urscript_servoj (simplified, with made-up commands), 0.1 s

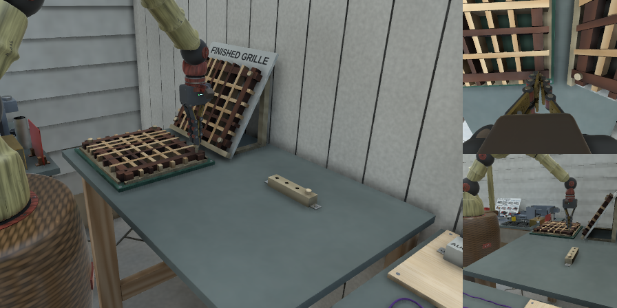R joints -44 34 26 72 0 48 -68, 527 470 941, 1 0 -100, 93 37 1, 0. Torso joints 274. Base. Camera 277 -703 1386, 28 88 -39, 96 -29 2
servoj([-0.7596, 0.5894, 0.4566, 1.2520, -0.0071, 0.8315, -1.1816])
rq_move(255)
set_torso([0.274])
set_base([0.000, 0.000, 0.0000])

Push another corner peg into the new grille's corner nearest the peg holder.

servoj([-0.7600, 0.5918, 0.4590, 1.2524, -0.0072, 0.8266, -1.1811])
rq_move(254)
set_base([0.000, 0.000, -0.0001])
